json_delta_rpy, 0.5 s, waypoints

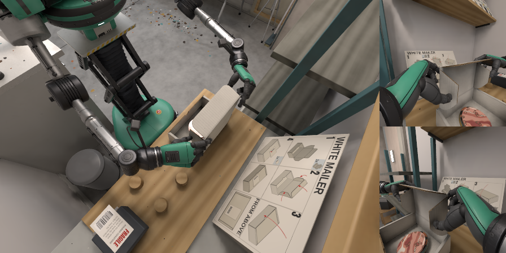R 652 -100 189, 7 82 -57, 79 30 53, 39, tips 15 9 124, 15 84 126, 6 44 74, -10 40 66, -21 39 60. L 645 101 188, 21 -80 -56, -83 15 -53, 39, tips 15 -10 124, 15 -84 126, 6 -44 75, -10 -40 67, -21 -39 60. Base. Camera 752 -286 715, -26 34 -90, 75 66 4

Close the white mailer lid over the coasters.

{"right": {"position": {"x": -45.9, "y": -9.9, "z": -16.7}, "rotation": {"roll": 0.1, "pitch": 0.0, "yaw": -0.1}, "grip": 0.18, "thumb": {"thumb_x": 0.4, "thumb_y": 8.5, "thumb_z": 0.0}, "index": {"index_x": 0.0, "index_y": -8.4, "index_z": 0.1}, "middle": {"middle_x": 0.0, "middle_y": 0.1, "middle_z": -4.0}, "ring": {"ring_x": 0.0, "ring_y": 0.0, "ring_z": -4.7}, "little": {"little_x": 1.0, "little_y": 0.5, "little_z": -4.0}}, "left": {"position": {"x": -46.4, "y": 2.1, "z": -16.5}, "rotation": {"roll": 0.0, "pitch": 0.0, "yaw": 0.1}, "grip": 0.26, "thumb": {"thumb_x": 0.6, "thumb_y": -10.3, "thumb_z": -0.5}, "index": {"index_x": 0.0, "index_y": 9.5, "index_z": -0.9}, "middle": {"middle_x": 0.0, "middle_y": -0.1, "middle_z": -4.4}, "ring": {"ring_x": 0.0, "ring_y": 0.0, "ring_z": -4.6}, "little": {"little_x": -0.1, "little_y": 0.0, "little_z": -3.8}}, "base": {"forward": 0.2, "left": 0.0, "turn_left": 0.0}}
